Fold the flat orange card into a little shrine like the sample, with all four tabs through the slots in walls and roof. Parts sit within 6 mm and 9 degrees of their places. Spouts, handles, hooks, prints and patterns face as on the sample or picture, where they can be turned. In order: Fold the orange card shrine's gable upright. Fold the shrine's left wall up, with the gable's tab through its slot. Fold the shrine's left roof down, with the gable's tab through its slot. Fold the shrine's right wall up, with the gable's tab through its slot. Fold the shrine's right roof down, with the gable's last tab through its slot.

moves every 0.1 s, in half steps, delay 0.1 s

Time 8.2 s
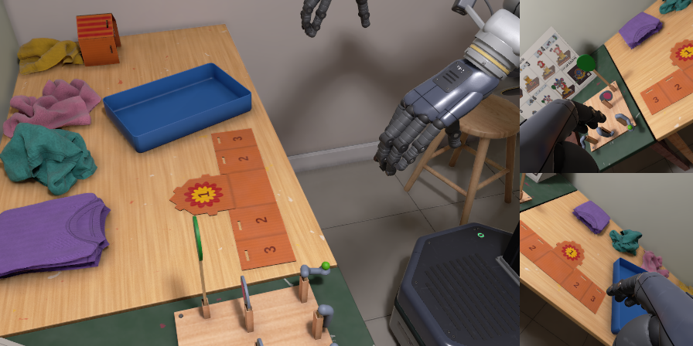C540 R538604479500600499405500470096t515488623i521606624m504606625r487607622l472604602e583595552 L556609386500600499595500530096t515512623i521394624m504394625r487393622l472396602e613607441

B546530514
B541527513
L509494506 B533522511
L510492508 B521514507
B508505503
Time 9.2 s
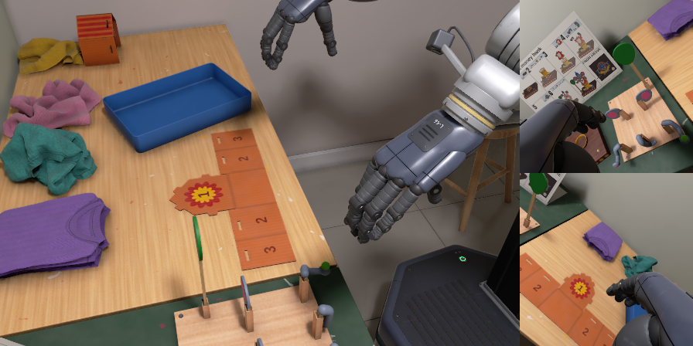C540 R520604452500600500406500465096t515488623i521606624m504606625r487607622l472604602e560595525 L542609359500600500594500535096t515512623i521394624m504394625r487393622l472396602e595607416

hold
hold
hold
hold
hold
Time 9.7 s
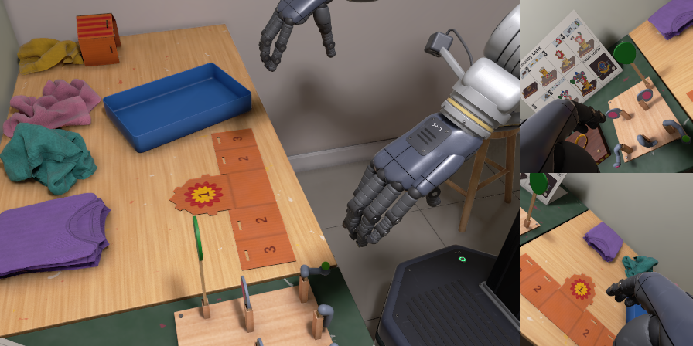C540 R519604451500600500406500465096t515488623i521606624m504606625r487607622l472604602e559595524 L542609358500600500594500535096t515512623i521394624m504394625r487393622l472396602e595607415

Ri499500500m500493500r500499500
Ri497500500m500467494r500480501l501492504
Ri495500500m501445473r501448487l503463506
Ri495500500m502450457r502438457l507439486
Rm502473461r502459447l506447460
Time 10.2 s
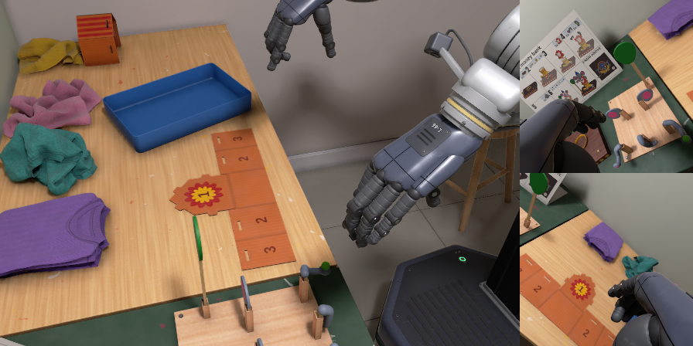C540 R519604451500600500406500465079t515488623i517605624m504559609r488567616l474578609e559595524 L542609358501600500594500535096t515512623i521394624m504394625r487393622l472396602e595607415

Rl504474456
Rm501497492r501499488l500497474
Rm500500495r500500498l500500492
Rm500500496r500500498l501500498
Rl501500498
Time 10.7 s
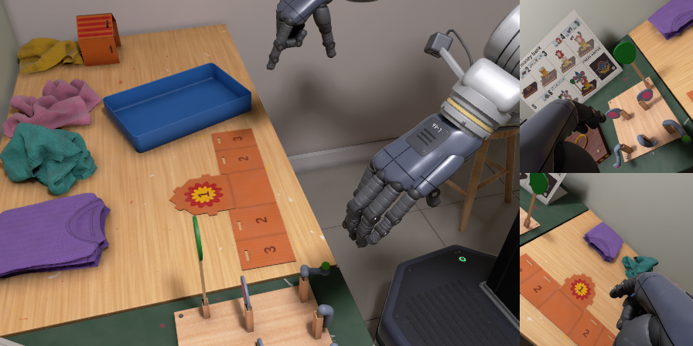C540 R519604451500600500406500465072t515488623i515605624m506543576r490540570l478538563e559595524 L542609358501600500594500535096t515512623i521394624m504394625r487393622l472396602e595607415

Rr500500498 Lt517491502i501493497m500497500
Rr500500498l500500498 Lt548461497i502480490m500484497r499493498l499498499
Rl500500498 Lt559431479i504471482m500471491r498479491l496494496
Lt537413459i505470476m500463482r497474486l492488490
Lt498422456m500471481r496473481l491486488
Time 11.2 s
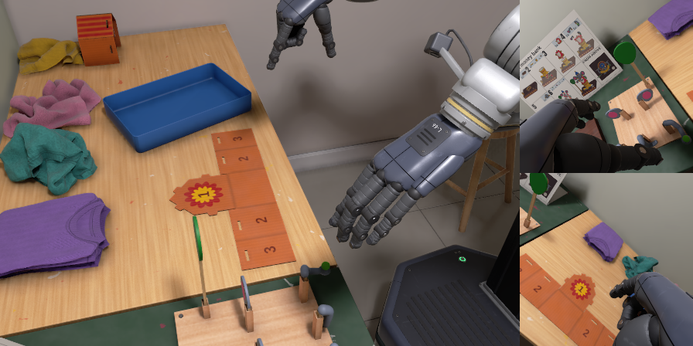C540 R519604451500600500406500465072t515488623i515605624m506543574r490540566l479539560e559595524 L542609358501600500594500535077t573462613i524371611m504370620r486378616l469392600e595607415

Lt481452471m500486489l492487487
Lt481479488m501493493r498491491
Lt490493498i500496495r499496495
Lt493497499l499498497
Rt500503501i500492502 Lt496498500
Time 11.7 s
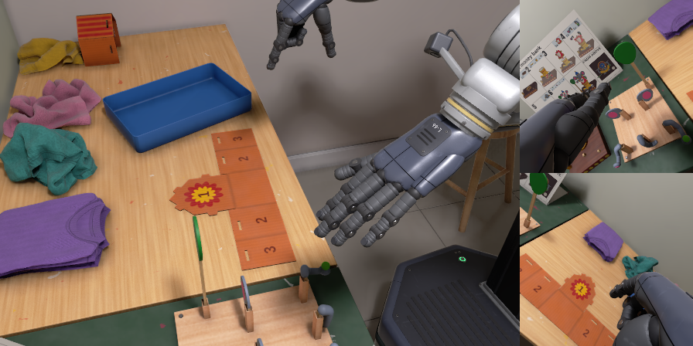C540 R519604451500600500406500465072t515488623i515605624m506543574r490540566l479539560e559595524 L542609358501600500594500535030t559398576i526360601m505347602r482356598l460379588e595607415

R499502498t500511502i500483500 L501502504500502500500t499499499
R493506497t500511501i500484497 L501506512501506502500t499499499
R484512494499502498500t500512500i500488491 L499514527501512504500t501500499
R473518492t500509497i501488484 L497522538501520504500t499499499
R462526490499502498500t500510491i501489487 L492530552502526506500
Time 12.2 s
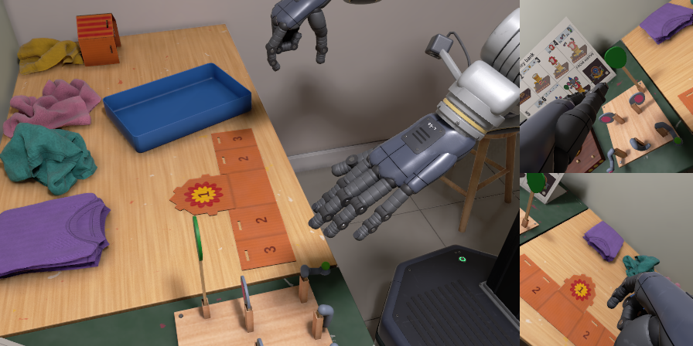C540 R516607450501600499406501466047t515502624i515584619m506543574r490540566l479539560e559596524 L541612363499600500596501528029t557397575i526359601m505347602r482355597l460379588e597608417

R452534487498502497500t500512483i500497492 L489534561502528506500
R444540485498504497500t500509485i500498498 L487536565502530506500e542524512
R441544485498504497500t500506496i500497499 L485538566503532508500e541522510
R440544483496504498500t500505505i502491497m500500498r500501498l500501498 L485538566503532508500e538524506
R438542484496504498500t500503498i500499500m500501500r500501500l500500499 L482538566503532508500e533522499
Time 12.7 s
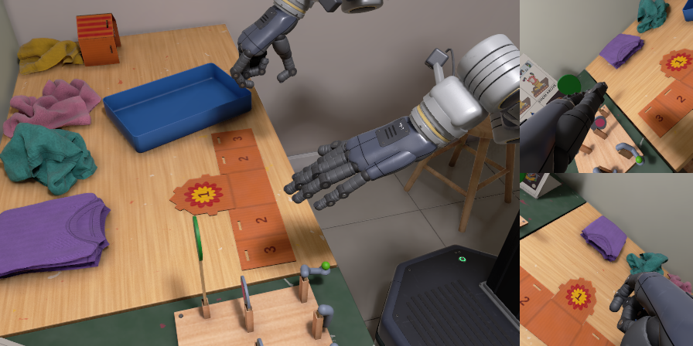C540 R501617446505600497405504468027t516516610i516574607m506543574r490540566l479539560e557599519 L536622380493600503600507500028t556396574i526359601m505346602r482355597l460379588e609615420

R438542484498504497500t500503496i500498500m500500499r500500499 L479538565503532508500e528520498
R438544484t500496496i499504501m500500501r500500501l500500501 L478538566503532508500e524516496
R438544484497504499500t500499498 L476538567503532508500e518514495
R439542486496504498500 L475538566503532508500e513510494
R439542486496504498500 L473538567503532508500e505508494
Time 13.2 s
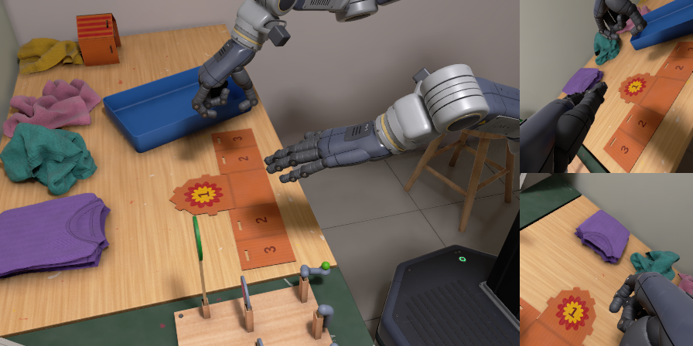C540 R484630442509599495404507471026t516518607i516574607m506544574r490540566l478539560e552601512 L529633399488599508594514469028t556396574i526359601m505346602r482355597l460379588e616621419

R438542484496504498500 L472538568503532508500e499504496
R438544484498504497500 L470536569501532509500e492500496
R440542483498504497500 L467536569501532509500e485496496
R447546486497504499500 L467538569503532508500e479492495
R458550488497502499500 L466540567503530508500e475490495
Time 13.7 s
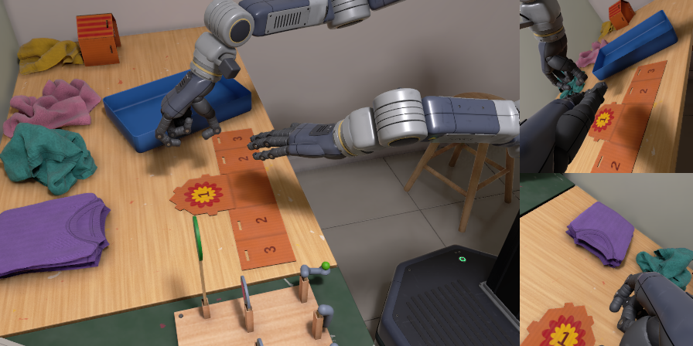C540 R467643438513599492404510474025t516519607i516575607m506544574r490540566l478539560e546599500 L519644419485598513579520442028t556396574i526359601m505346602r482355597l460379588e616621418

R473556492 L471554556503524508500e478494493
R482556495498502501500 L478568542502518506500e484500487
R492556496 L490578521501510504500e493506483
R501554497 L499582506501504502500e500510483
R504550499 L502578499e499510484
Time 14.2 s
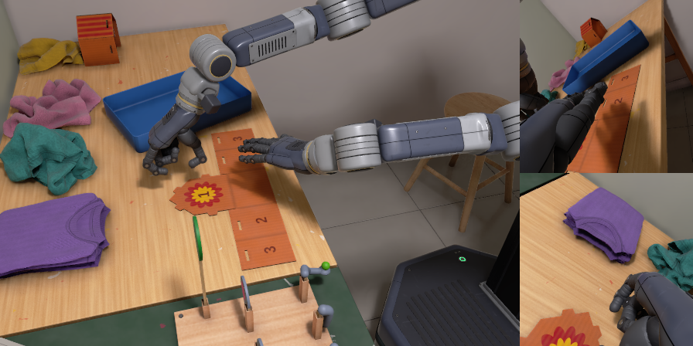C540 R460659436513599491404511475025t516519607i516575607m506544574r490540566l478539560e544601491 L513662431483597517567524429028t556396574i526359601m505346602r482355597l460379588e611621415

R502542499 L502568499
R502528499 L502548499
R503516501 L503530498
L503512498
hold
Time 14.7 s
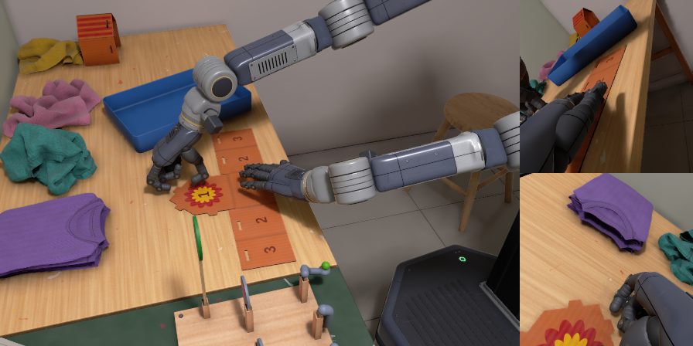C540 R460668436513599491404510475025t516519607i516575607m506544574r490540566l478539560e545604488 L513676431484597518566524429028t556396574i526359601m505346602r482355597l460379588e611623412

L502498499
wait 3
R503496498
R505496497 L503496498
hold
hold
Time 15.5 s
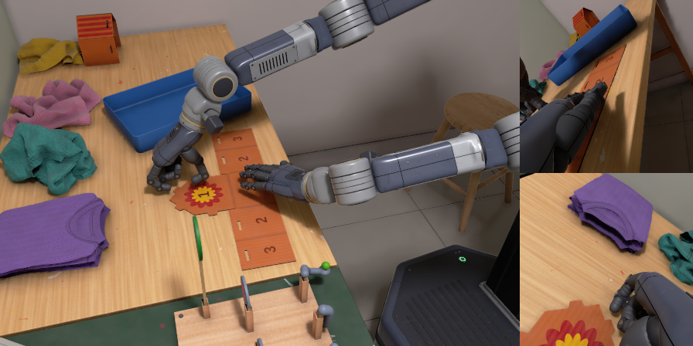C540 R460668436513599491404510476025t516519607i516575607m506544574r490540566l478539560e546604488 L513676430483597518567524429028t556396574i526359601m505346602r482355597l460379588e611623412

hold
R503500501 L502506499
R500504500 L500514500
R500508500 L500518500
R500510500 L502520499
R502512499 L502522499
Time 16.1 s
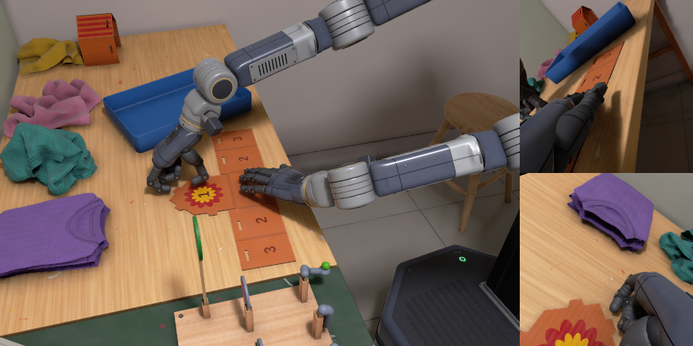C540 R460669436513599491404510476025t516519607i516575607m506544574r490540566l478539560e545604488 L512679430483597518567524429028t556396574i526359601m505346602r482355597l460379588e611623411

R502512499 L503524501
R503508501 L504526499m499501501
R503506501 L504528499i501500499r500501502
R502504499 Li500503503r500501502
Ri500501501 Li500501501m499504505r500502503
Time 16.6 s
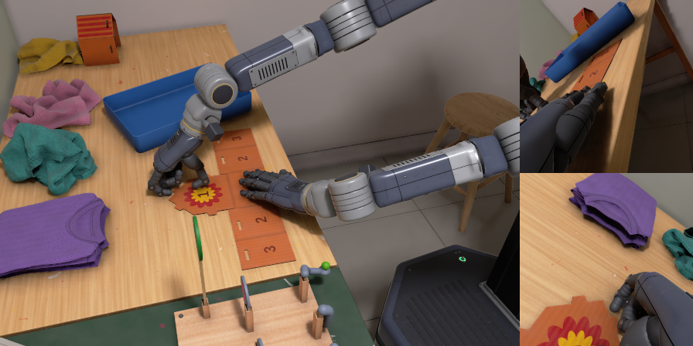C540 R460672436513599491404510476025t516519607i516575607m506544574r490540566l478539560e546605486 L512682431480596520566528430032t556396574i527355595m505343598r482353595l461379588e610624409

Li500504503m499505506r500503504l499498497
Li500504503m499506507l499498496
Li500504503r500504504
R508504502 L506522498i501502500m499507508r500504504l500498496
R517504503 L506526498i500503501l500498497
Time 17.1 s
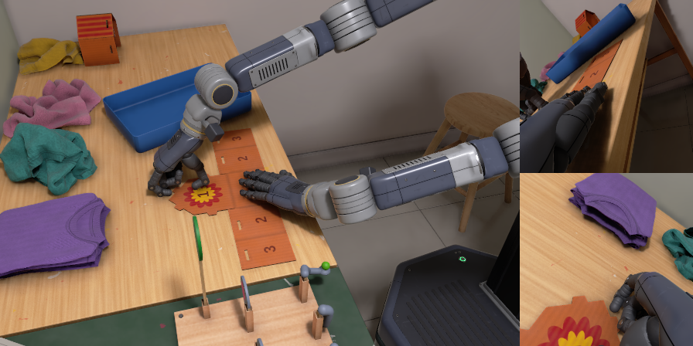C540 R460672436512599491404510476025t516519607i516575607m506544574r490540566l478539560e546605486 L512683431479595521565530430031t556396574i527355595m505344599r482354596l460378587e610624409

R521504502i499501501 L507526500i500502499m498508509
R519504504 L507526500i500501499l500500501
R517506503i500498501 Li500502501r500505506l500500501
R515506504i500495500 Li500502503
R512504504i501493500 Lm498510511r500506507
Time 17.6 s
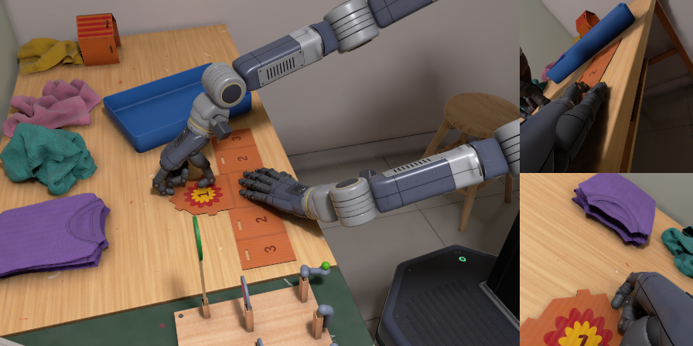C540 R463671437512599490403509476029t516519607i515581609m506544574r490540566l478539560e548607490 L511684431478595521565531431033t556396574i527354591m505342596r483352593l460376585e610624409

R509500503i501491499 Li500503504m498511512r500507508
R509492503i501489498 Li500503505
R511482502i502487498e496492512 L509522499i500503505m497511512r499508509
R511474502i502485497 Li500504506m497511513l499499498
R512468504i502484496 Li499504505m497512513r499508509
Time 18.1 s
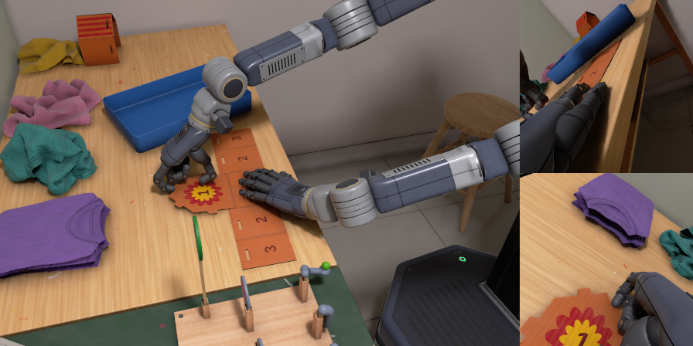C540 R464668437512599491404509475030t516519607i515583610m506544574r490540566l478539560e548607492 L511684431478595522565531431032t556396574i528354592m505343597r483353594l460377585e611624409

R515464504i502483495 Li499504505m497513514r499509509l500499498
R518464505i502483495 Li499504506m496515515r499509510l500499499
R525464505i503484495 Li499504506m496515515l500499499
R533464506i502485495 L507526495i499504506m496515515r498509510
R541464506 Li498506507m496515515l500499498
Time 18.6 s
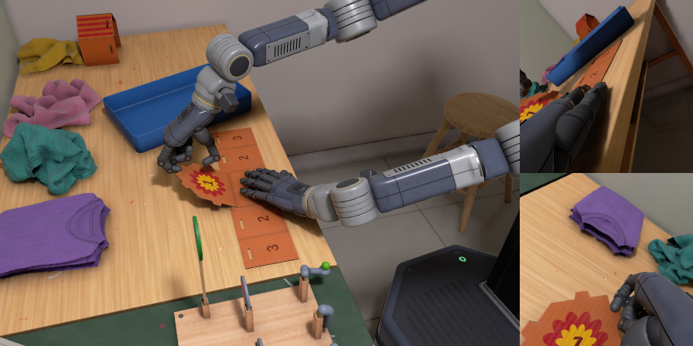C540 R467656438512599490403509476025t516519607i517573606m506544574r490540566l478539560e548605497 L512683431477595522564532430031t556396574i528355595m505345599r483354596l460377585e611624409

R546470507i501492498 Li498505506r498509510
R549476508i500495501e517504532 Lm496515516
R551480506i500499503 Li499505506m496516516l500499499
R546482507501498497500i499502503 Lr498507508l499498498
R542484508i499503502 Li499505505m495515514r498508508l500499498
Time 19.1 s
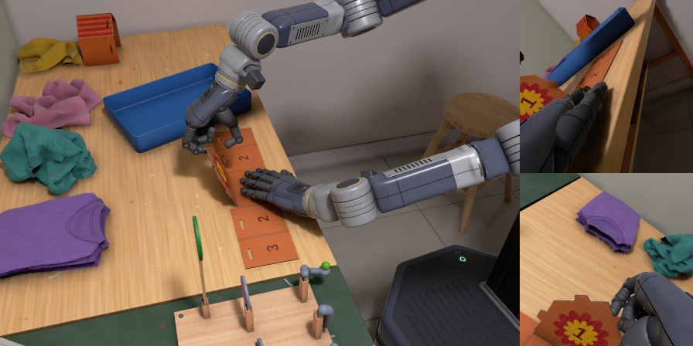C540 R479648440512599491404510476021t516519607i518566605m506544574r490540566l478539560e553607505 L512683431477595522564532430030t556396574i527356596m505345601r483355598l460378586e611624409

R539490507i499504502 Lm495515514r498507507l499498498
R536494507i499505501 Lm495515515r498508508l500499498
R528496505i499504501 Li498506506m496517515r498507507
R518498502i499504500 Lm496516515l500501500
R508500502 Ll500501501
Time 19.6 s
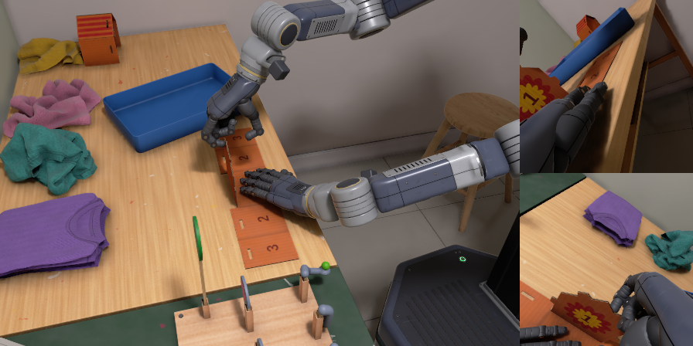C540 R489645442513599491404510475025t516519607i516574608m506544574r490540566l478539560e558610510 L512683431477595523564532430030t556396574i527356596m505346601r482356598l460376584e611624409

Lm496517515
Lr499507506
Li499506506
hold
Lr499507506
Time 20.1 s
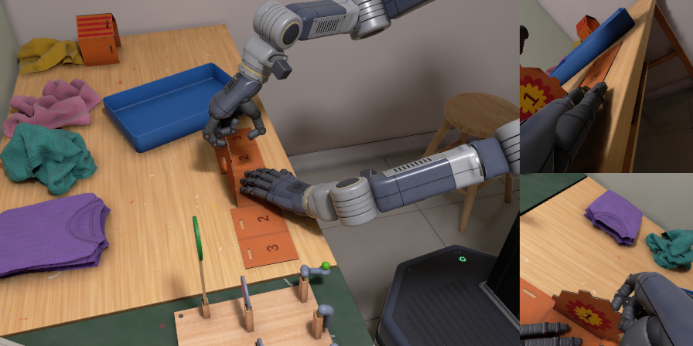C540 R489645442513599491404511475026t516519607i516576608m506544574r490540566l478539560e559610510 L511683432477595523564532430029t556396574i527357597m504346601r482356598l460377585e610624409

R499502498 Li498506507r499508507
R497504499 Lm495517515
R497504499
Li499505506r499507507
Lm496517515
Li499505505
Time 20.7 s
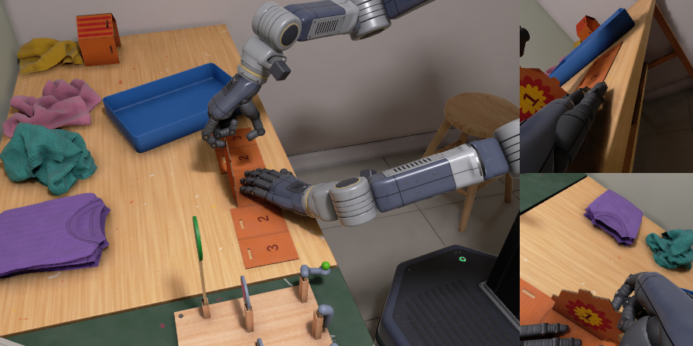C540 R489646442513599491404511475026t516519607i516576608m506544574r490540566l478539560e559610510 L511683432477595523563532430029t556396574i526357597m504347602r482357598l460377585e610624409

R498502501t501505500 L507530493i499507507m496517516
R495506506499502503500 L507526493i499506506
R489508512498504508500 L507524493i499505505
R487510514497506514500e520512511 L507520493r499507507
R490512514498508518500 L507518493
R491516511497510524500 L507516493m496516514r500506506
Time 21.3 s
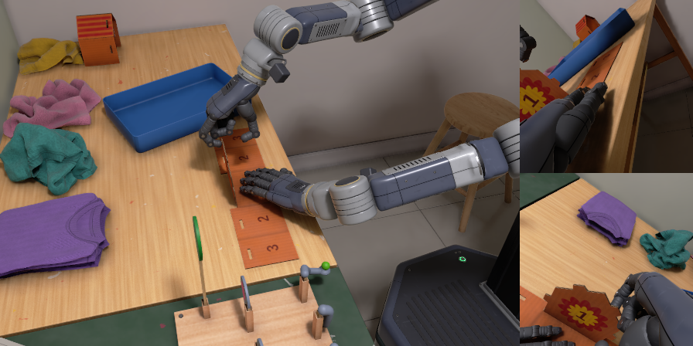C540 R487648444507599489403505477021t517524607i516576608m506544574r490540566l478539560e561612511 L511682432478595522564532430028t556396574i526358598m504347603r482358599l460377585e610624409

R490518507495512528500t500499499i501496499l501500499 L507512493i499503503r500505506
R491518504493512529500t500505498i502490497m500500497r500500497l501500498 L507510493m496515513r500504505
R492520503496512529500t501513496i503484494l501500497 L507510493i500502502r500503503
R492520503495512528500t501515495i502485494m500500497r500500497 L507508493i500501501m496513511r500502503
R492516503494510523500t501512496i502488496m500500497r500500497l501500497 L507508493r500502502
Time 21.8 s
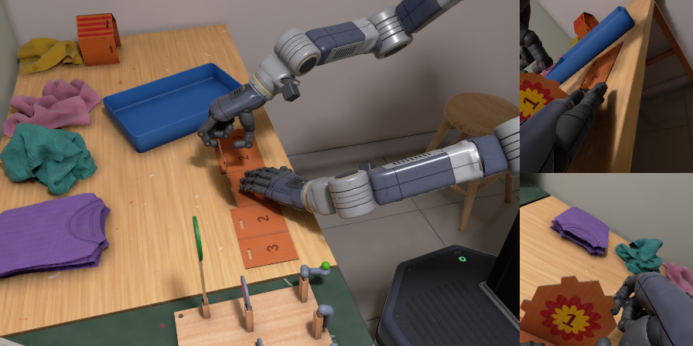C540 R483652446481597485403479488011t517529605i518566604m506544572r490540564l479539558e574623510 L512681431480596520565529429027t556396574i526359600m504349605r482359602l460377585e611624410

R492512503497508517500t501510497i501491499m500500497r500500497e526520485 Lm497512510r500499500
R494508499500504510500t501508498i501493500m500500497r500500497l500500498 Li500499499m497511509e492492506
Rt501508498i501491498m500500497r500500497l500500498 Li500497497m497510509r500498498
R500506500t501509497i502488496m500500497l500500498 L503510493m497510509r500499498
R503506501t502510496i503486494m500500497r500501497l500501498 L503510493r500499498
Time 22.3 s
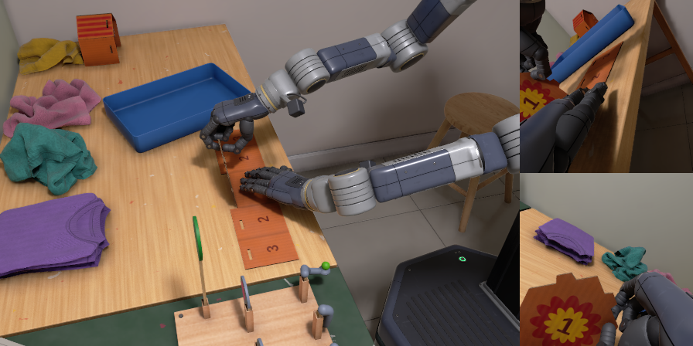C540 R480654447467593484406466495000t518541601i519558604m506544567r490540560l479539554e581628507 L512680431481596520565527429027t556396574i526359599m503349605r482358601l460377585e610623411

R506506501t502510496i503485493m500500497 Lm498509509r500499498
R508508502t502511495i503485492m500501498l500501499 Lm498509508r500498497
R511508502r500501499l500501499 Lm498508508r500498496
R511510502 L504510495m498508507r500498495
R511510502 Lm497507507r500498495
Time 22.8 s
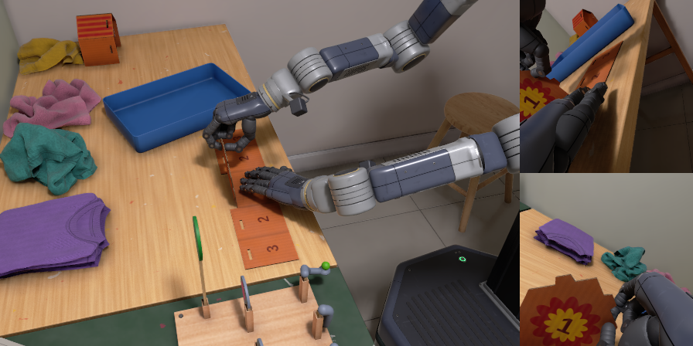C540 R481654447467593484406466495000t518542602i519557605m506544563r490541557l478541552e582628507 L512680431481596519565527429028t556396574i526357597m504349604r482358601l460377585e610623411

Ri503485491m500501499r499502499
R503510501 Lm498508508r500499499
Lm498508508
hold
Lr500500501
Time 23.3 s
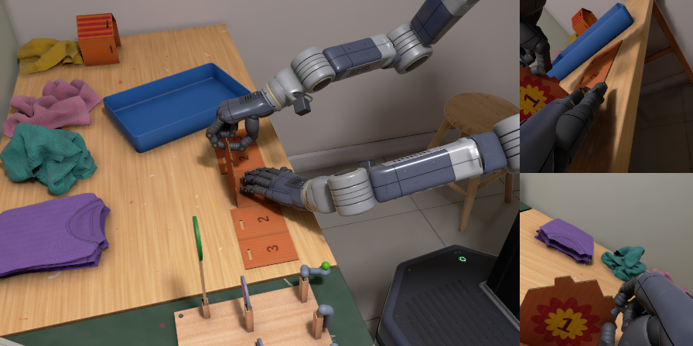C540 R483654447467593484406465495000t518542602i519556605m506546562r490543556l478541551e584629507 L512681431482596519566526429029t556396574i526357597m504347602r482355597l460377585e610623411

hold
L502504496
R503510501 L502498496m498507508
L505490497m498507507
L512478496
R504510502499500498500t501511496i503485490 L525474495m499504504
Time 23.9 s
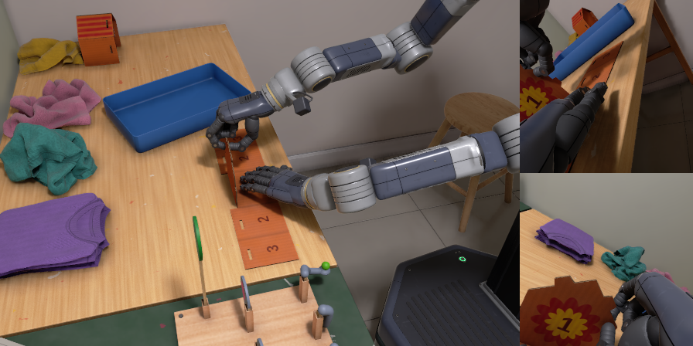C540 R483654447467593484406465495000t518542602i519556605m506546562r490543556l478541551e584629507 L513679431482597518566525429027t555396574i526357597m503351607r482355598l460377585e611623411

R502510506493500497500 L545480495m500499499
R501508512485500493500 L561490494m502494494
R498506521478500486500 L569494494m502494494
R495504525474498479500 L568496492500498500500m501496495e572528484
R497504527470498477500 L565498489500490500500
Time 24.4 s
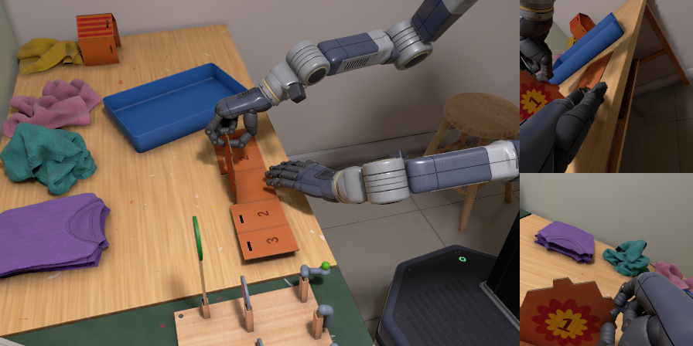C540 R482654449473592471404472499000t518542603i519556605m506546562r490543556l478541551e585628510 L527675429483597518567525430029t555396574i526357597m504348603r482355598l460377585e625630410

R497504527470496477500 L558502482501482502500m500499499
R498504528470494477500 L543504478502478503500
R497504527468494478500i503485489 L530504477502474503500e558524433
R495508528466494479500t502513494i504483488 L520506476502472503500e545522418
R497510527464494483500 L512506475502474503500e530516414
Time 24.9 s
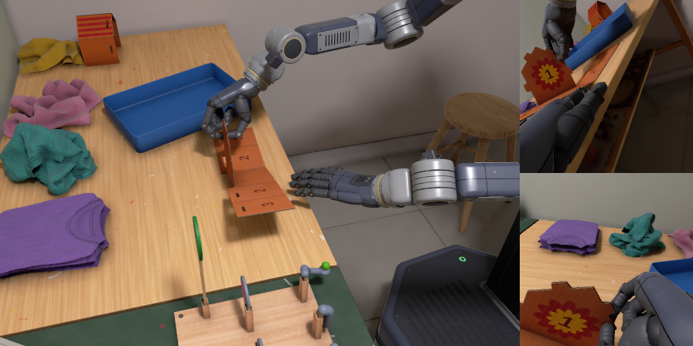C540 R482654456494583445400492500000t518541604i519556606m506546562r490543556l478541551e581620519 L539675424477596515578527444029t555396574i526357597m504346602r482355598l460377585e645637398

R497512524463498489500 L502506474503476505500e516508428
R499514523464500493500 L495508475503478505500e506504452
R499516520467500494500 L487508475502480503500e500502478
R499514516469500494500t501513493i504483486 L484506477501482502500e497500499
R501512512475498495500 L481506476501484502500e496500508
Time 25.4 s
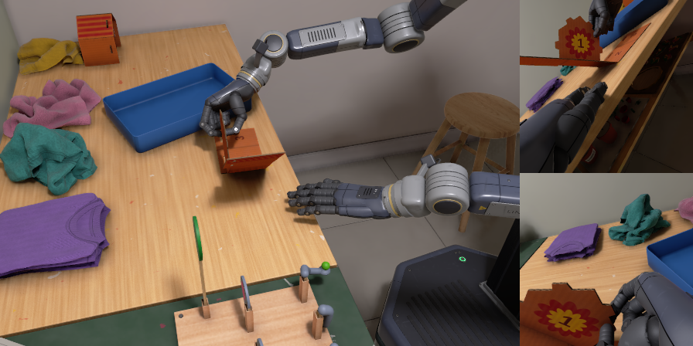C540 R480657461502561421400502499000t518541605i519555606m506546562r490543556l478541551e582622518 L537677417470595511587532463029t555396574i526357597m504346602r482355598l460377585e650640381

R501506504486498497500 L481506476502484503500
R502496496503500501500 L480506475501484504500
R504486488518500505500 L481506476501484504500e493498515
R506482481529500507500 L480506475502484503500e490498514
R507482478535500508500 L479506476501484502500e490500517
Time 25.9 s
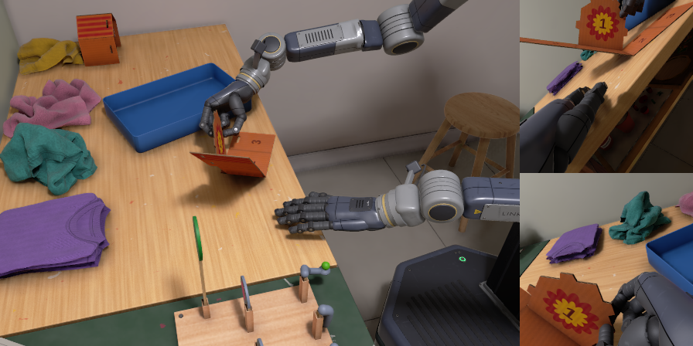C540 R480657461502561421400502499000t518541605i519554606m506546562r490543556l478541551e582622517 L531679410466594507591535477029t555396574i526357597m504346602r482355598l460377585e648640384

R507482475536500507500 L479506476501484502500e489498522
R506484474536500507500 L480506478501484504500
R506486474537500508500 L480506478501484504500
R506490474537500508500 L482504481501486502500
R508492473537498508500 L487502485501490502500
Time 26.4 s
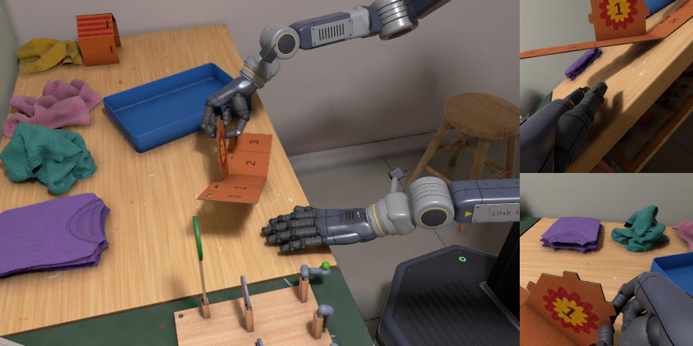C540 R482654456497584447400495498000t518540605i519554606m506546562r490543556l478541551e579616522 L525681404463593503593537492029t555396574i526357597m504346602r482355598l460377585e645639390

R508494473536498507500 L494502492499494503500
R507498471536500507500e467494484 L499500496
R507502471536500509500e466494479
R508506473537500508500e466496475
R507508475532500507500e467496474
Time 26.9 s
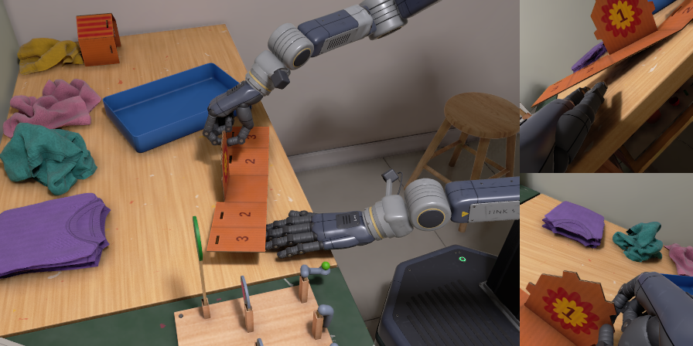C540 R483653449490597478401489495000t518540605i519554606m506546562r490543556l478541551e571614519 L523681402462593502592538495029t555396574i526357597m504346602r482355598l460377585e644639393

R505510479517500503500
R506510484 L500496500500502500500i501499499
R504508492502500499500 L500486500501506497500
R504508495 L497472499499510496500
L496460501498520494500i501498497
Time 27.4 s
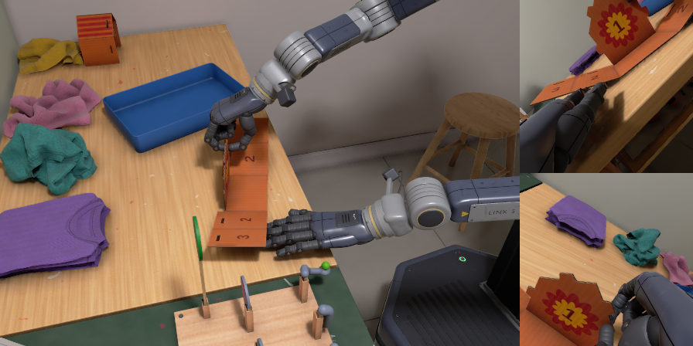C540 R484653446487599489401486494000t518540605i519554606m506546562r490543556l478541551e566613515 L523680402464593502593536493029t555396574i526358598m504346602r482355598l460377585e644639392

L494452502497528492500
L491452504497532492500
L488456504499534491500
L488462504499532491500
L488470504497528492500i501499499
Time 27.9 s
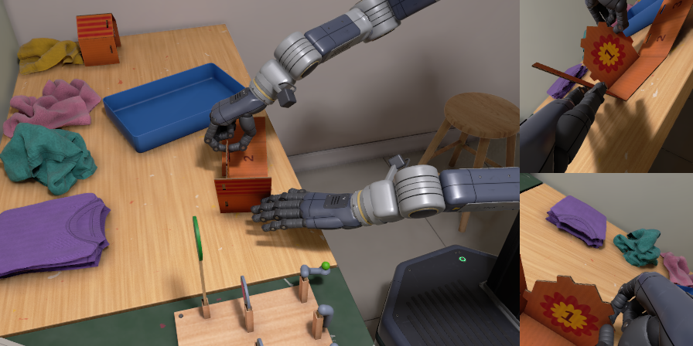C540 R484653445487599489401486494000t518540605i519554606m506546562r490543556l478541551e566613515 L521668403474596509590528467029t555396574i526357597m504346602r482355598l460377585e634637395

L492480503498520494500
L497488502501512497500
L500494500i501499499
hold
hold
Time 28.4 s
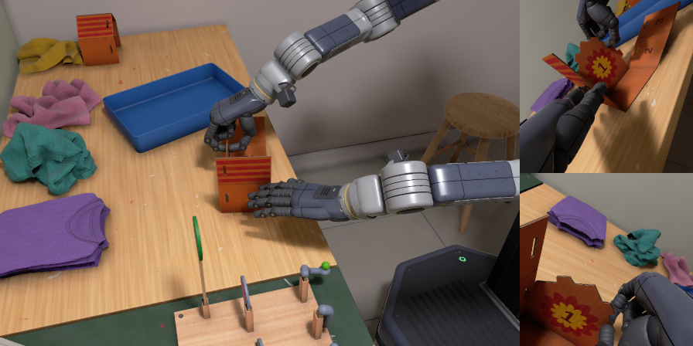C540 R484653445487599489401486494000t518540605i519554606m506546562r490543556l478541551e566613515 L519664404478597512586525455030t555396574i527356596m504346602r482355598l460377585e626635398

hold
Li501500500
Rt501514493i504484485
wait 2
R500508500499500496500 L494502499498502501500i501500501
L486500497498506501500
R500506500499500496500 L481498496500508500500
L479498495500508500500i500501501
R503506501 L479500498500508500500i500502502
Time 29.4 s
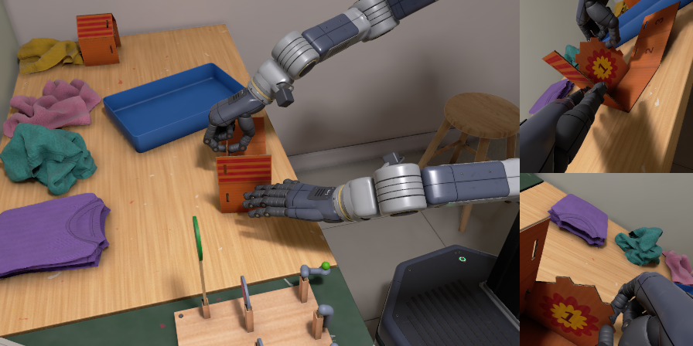C540 R483653445489599488401489494000t518540606i519554605m506546562r490543556l478541551e565613514 L517664403479597512584525452029t555396574i527356597m504346602r482355598l460377585e622633398

L482500498500508500500e470484509
L489498502i500499499
L496498508i500499498
L501498512i500499498
L502496511i500499498
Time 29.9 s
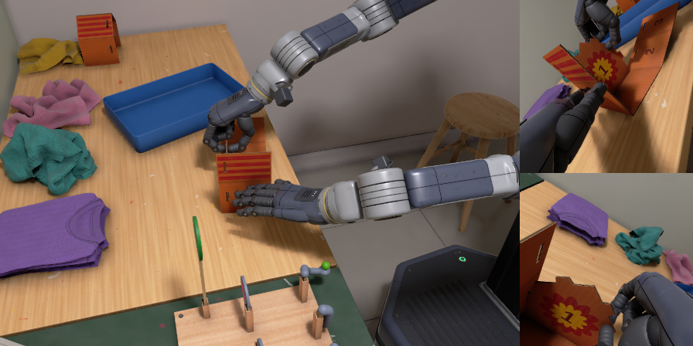C540 R483653445490599489401489494000t518540606i519554605m506546562r490543556l478541551e565613514 L512665404479597513582524447029t555396574i527357598m504346602r482355598l460377585e616631400

L502490499
L501478487i502498498
L501456487
L502440496
L502444513i500500501
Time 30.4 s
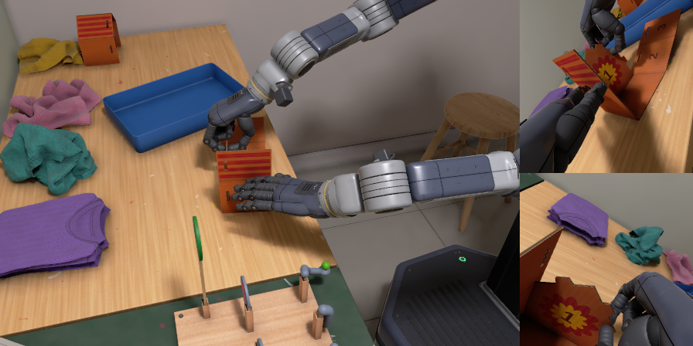C540 R483653445490599489401489494000t518540606i519554605m506546562r490543556l478541551e565613514 L512659404479597513581525447029t555396574i527356596m504346602r482355598l460377585e615630400

L500460529
L499480534
L501496536
L502506528
L502508520
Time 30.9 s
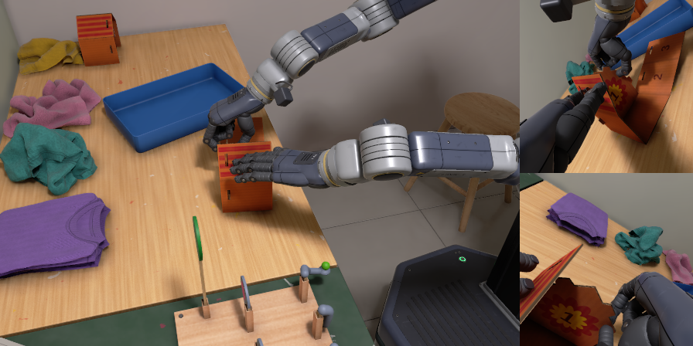C540 R483653446490599489401489494000t518540606i519554605m506546562r490543556l478541551e565613514 L512651410479597513582524448029t555396574i526357598m504346602r482355598l460377585e614629402

L502510513i501499498
L501508512i501500499
L501510512i502500499
L502512511i504500499e497496509
L501510509i505499498
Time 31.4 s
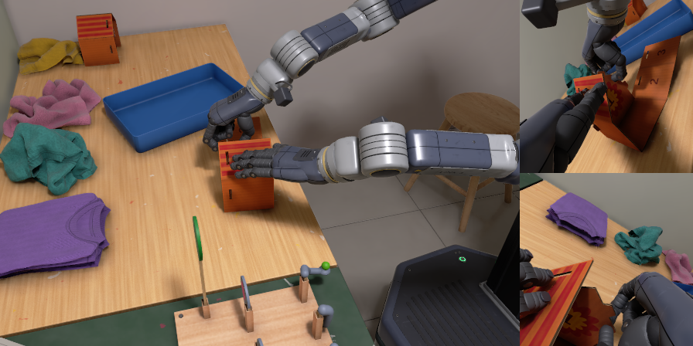C540 R483653446490599489401489494000t518540606i519554605m506546562r490543556l478541551e565612514 L512652414478597514582526449029t555396574i523357597m504346602r482355598l460377585e616629403

Rt501515491i504484487 Li506500498
L502508506i506500498
Li507499497
Li507499497
L504504502i508499496
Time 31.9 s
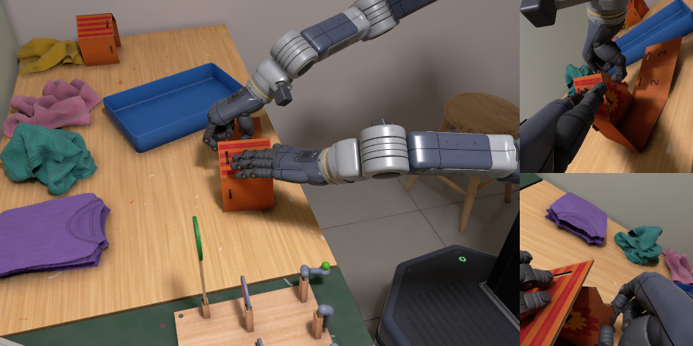C540 R483653446490599489401489494000t518540606i519554605m506546562r490543556l478541551e565613514 L512652414477596515582527449030t555396574i523356596m504346602r482355598l460377585e616629404

R504506495501498497500 L504502499i509498494
R501506494 L504500499i509498494
R501506494499498496500 L504498499i506500498
R502506496
R501506497499500496500 L503498501i503502502
